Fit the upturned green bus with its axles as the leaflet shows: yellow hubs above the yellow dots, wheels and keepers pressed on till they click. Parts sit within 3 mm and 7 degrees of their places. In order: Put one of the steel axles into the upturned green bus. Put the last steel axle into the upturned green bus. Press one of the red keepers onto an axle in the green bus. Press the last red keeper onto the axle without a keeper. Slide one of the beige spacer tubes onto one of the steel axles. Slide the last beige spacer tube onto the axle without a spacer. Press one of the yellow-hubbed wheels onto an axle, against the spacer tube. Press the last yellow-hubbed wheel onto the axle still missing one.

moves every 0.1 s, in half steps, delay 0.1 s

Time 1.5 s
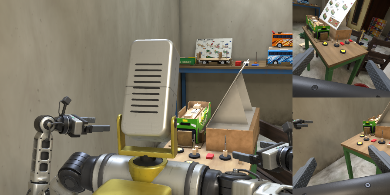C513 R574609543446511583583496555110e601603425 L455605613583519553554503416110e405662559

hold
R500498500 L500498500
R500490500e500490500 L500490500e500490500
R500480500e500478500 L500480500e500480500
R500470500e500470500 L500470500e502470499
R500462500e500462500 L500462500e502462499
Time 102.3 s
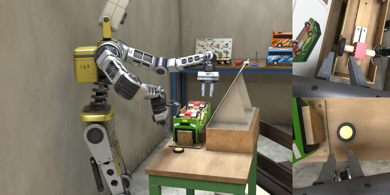C513 R522650702525597501485505401026e479576639 L577621779486591460406500533031e519584828

R513504477495486498500
R504502491
hold
R500500500
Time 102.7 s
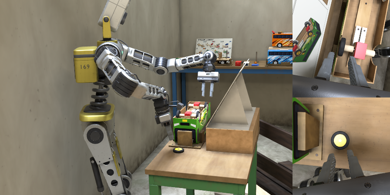C513 R524650697526597500496501400026e477573638 L577621779486591460406500533031e519584828

hold
R501502502498500501540 L499502498
R509518500498500501540 L497512490501500502500
R518538499500500500540 L495526482502500504500
R518556499 L493538479503500505500
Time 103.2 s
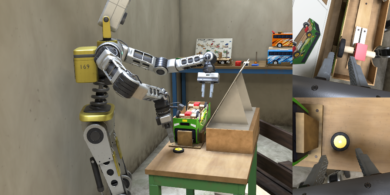C513 R526654697525597499496500400068e479576639 L577624777485591461406498533031e519585826

R511564499499502498500 L491542480
R505550502 L492532486501500502500
R503526501500500500500 L496516493
R502510499 L499506498
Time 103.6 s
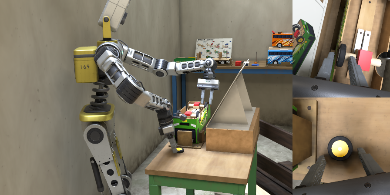C513 R528665697526597498495500400068e481581642 L575631774483591461406496533031e519587824

hold
L500500500
hold
R500500500500500500476
hold
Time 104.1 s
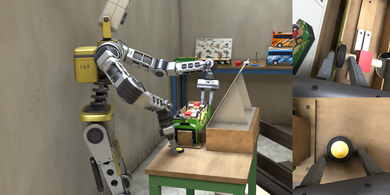C513 R528665697526597499495500400063e481581642 L575631774483591461406496533031e519587824

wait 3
R500500500500500500494
hold
hold
L500500500500500500469
hold
hold
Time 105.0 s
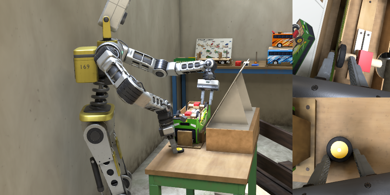C513 R528665697526597499495500400050e481581642 L575631774483591461406496533011e519587824

hold
Re507494501
hold
Re512488501
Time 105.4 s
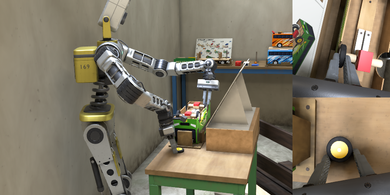C513 R528665697526597498495500400050e482580642 L575631774483591461406496533011e519587824

R500498500
R500490500
R500482500
R504466498503504496500
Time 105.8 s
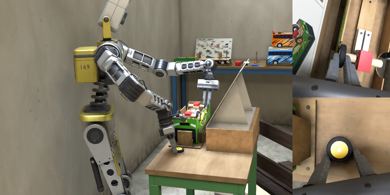C513 R528664697526597499495500400050e483578642 L575631774483591461406496533011e519587824

R509452495507512492500
R518434495519530485500
R528418496531548477500
R532414505537560476500 L500498500500502500500
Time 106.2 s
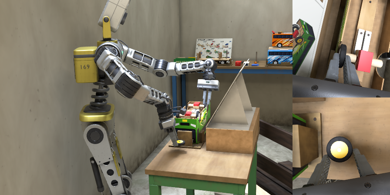C513 R531651696534594504479512403050e476571637 L575631774483591461406496533011e519587824

R534420513540564476500
R535426522543566479500
R535432531546566480500
R532438539549566481500
